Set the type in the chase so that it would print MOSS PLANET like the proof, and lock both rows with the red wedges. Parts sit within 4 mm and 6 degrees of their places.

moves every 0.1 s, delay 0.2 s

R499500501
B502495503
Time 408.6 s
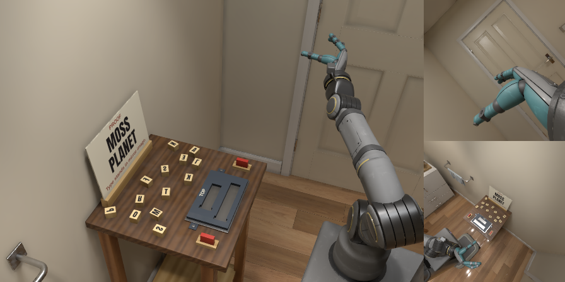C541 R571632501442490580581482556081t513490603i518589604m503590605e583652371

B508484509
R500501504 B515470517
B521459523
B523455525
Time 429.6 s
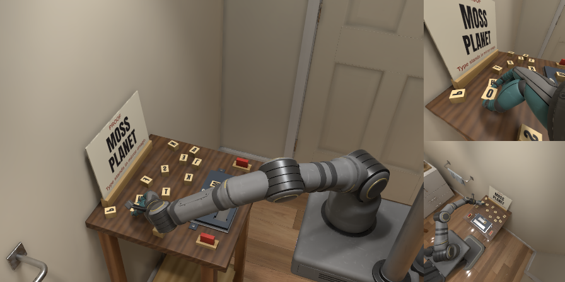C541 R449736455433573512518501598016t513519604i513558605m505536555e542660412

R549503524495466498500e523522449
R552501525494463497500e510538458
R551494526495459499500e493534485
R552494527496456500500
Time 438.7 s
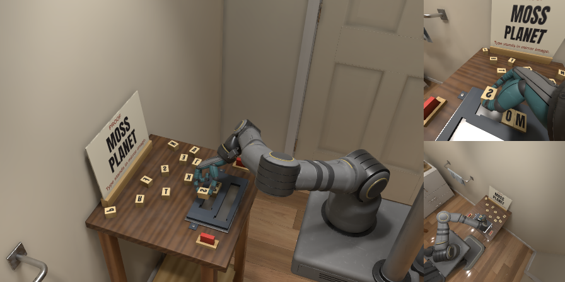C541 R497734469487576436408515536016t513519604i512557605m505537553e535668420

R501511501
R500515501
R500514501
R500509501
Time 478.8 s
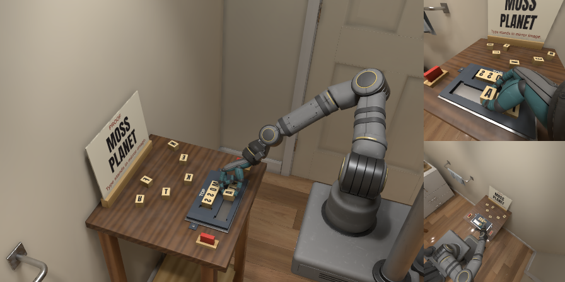C541 R514743472484575436407510535017t513518604i513557605m505538552e613665496

R502504501
R501503501
hold
hold
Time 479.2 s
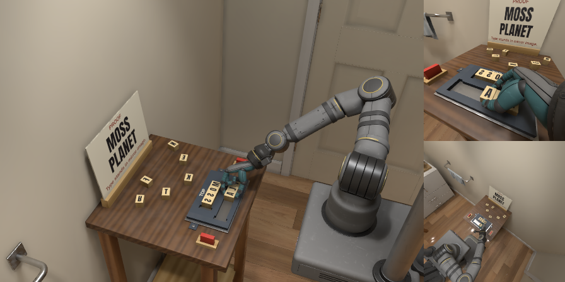C541 R515745473478576439406501535017t513518604i513557605m505538552e617669496

Rt500513497i501488497
R500500500t500504499i500496499
Rt500499500i500501500
R499499501t500499500i500501500
R499497501t500498500i500502500
R499493501t500498500i500502500
R498487502t500495500i500507500m500500502
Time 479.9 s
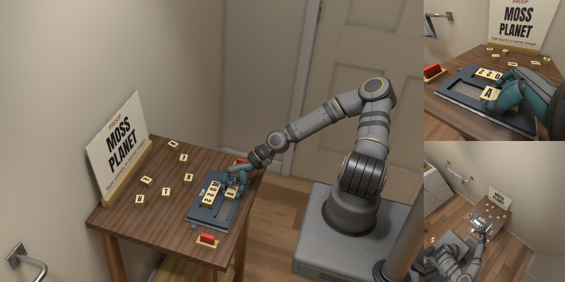C541 R515745473478576439406501535020t513516604i513559605m505538552e617669496

R496481506500501500500t500492500i500509500m500499505
R488482516500503500500t500494500i500508500
R479487528499504500500m500500505
R469494542499506501500m500500505
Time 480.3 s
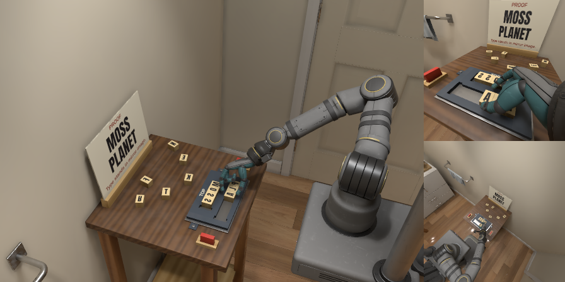C541 R514740474477576439407501536028t513511604i512566605m505537555e617666495

R463498551499507501500m500500505
R460500556499508501500
R459500557499508501500
R459500558499509501500
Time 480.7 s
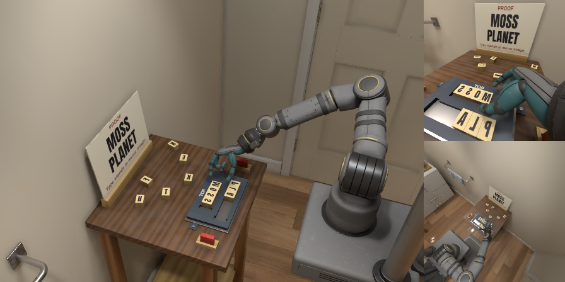C541 R503737490472575440409501542032t513509604i512569605m505537561e609670499

R459501558500509501500
R458501558500509501500
R458501557500509501500
R460501555500509501500
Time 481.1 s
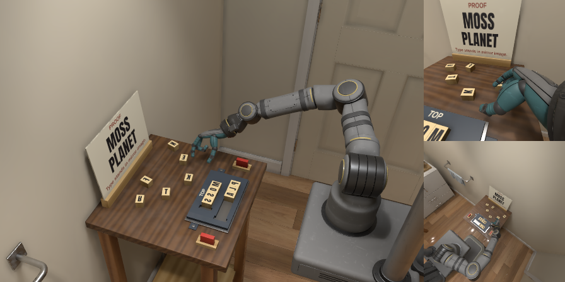C541 R488737511466573442414501551032t513509604i512569605m505537562e595678502

R463502551500508501500
R471506541500506500500
R479510528500505500500
R489510515
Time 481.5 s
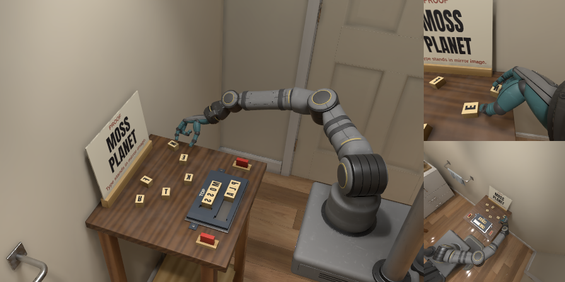C541 R473738532459572444420501560032t513509604i512569605m505537562e577687500

R495507507
R499504502
hold
hold
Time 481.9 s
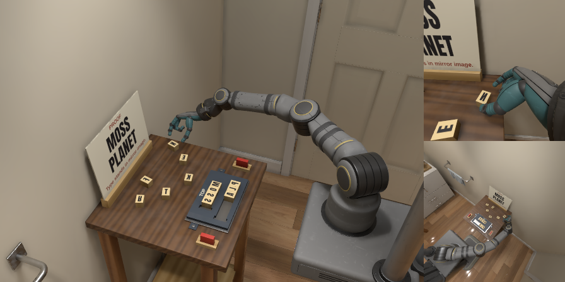C541 R470741537458572446421501562032t513509604i512569605m505537562e570691498

hold
hold
R497506496t500506500i500495500
R494512492
R493514490i500495500
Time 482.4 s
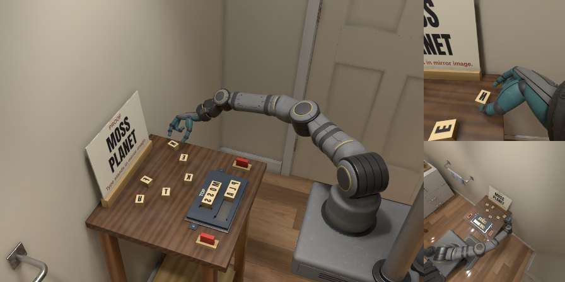C541 R470741536458573446422500562032t513509604i512569605m505537562e571691498

R494511493t499504500i500495500
R497506496t499504500i500495500
Rt500504500i500495500
Rt500504500i500495500
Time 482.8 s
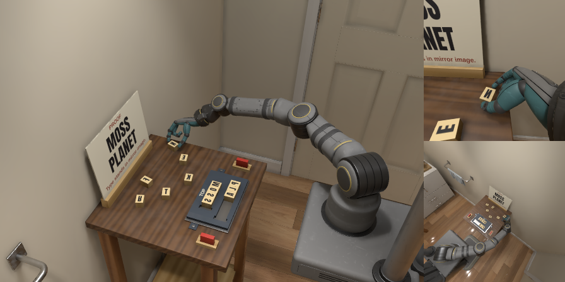C541 R468746533458573446422501562022t513515604i513562605m505537562e569693498

Rt500504500i500495500
Rt500501500i500497500
Rt501508499i501492498m500500499
Rt501514497i502486496m500500497
Rt501516496i502484495
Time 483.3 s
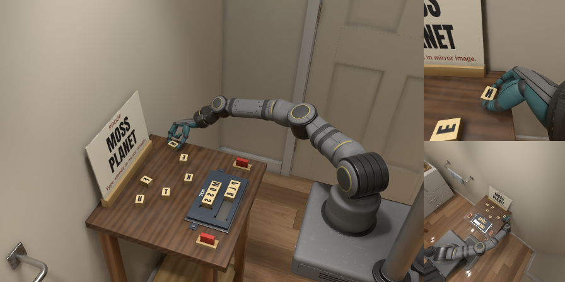C541 R468746533458573446422500562018t512517605i512559606m505537562e569693498

Rt501518495i502484495m500500497
R500499500m500500497
R500497500
R500492500m500500497
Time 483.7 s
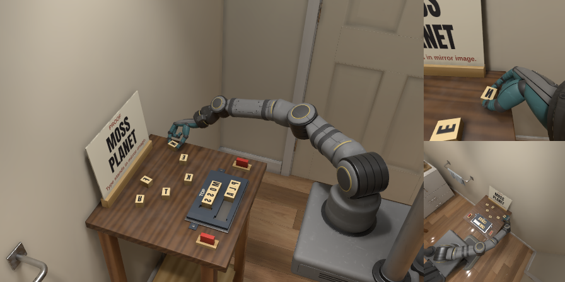C541 R468746533458573446422500562016t512519604i512558605m505537559e569693498

R501483498
R503474495500499500500e512484506
R510472485500498499500m500500498
R519476472499496499500
